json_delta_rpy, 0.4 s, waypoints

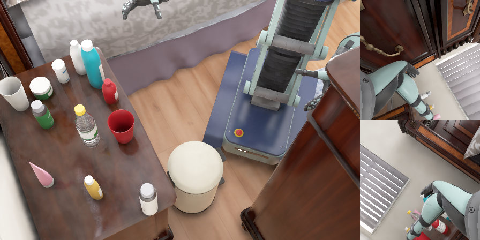R 327 -541 976, 97 24 7, 23 -97 9, 96, tips 15 -12 123, 21 106 124, 4 106 125, -13 107 122. L 461 42 993, 48 -87 11, -88 -47 7, 96, tips 15 12 123, 21 -106 124, 4 -106 125, -13 -107 122. Camera 1222 -145 2029, -45 -12 -88, -30 95 2

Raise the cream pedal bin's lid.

{"right": {"position": {"x": 6.4, "y": 5.7, "z": -4.0}, "rotation": {"roll": -0.5, "pitch": 0.7, "yaw": 0.7}}, "left": {"position": {"x": -0.1, "y": -0.1, "z": 0.5}}}
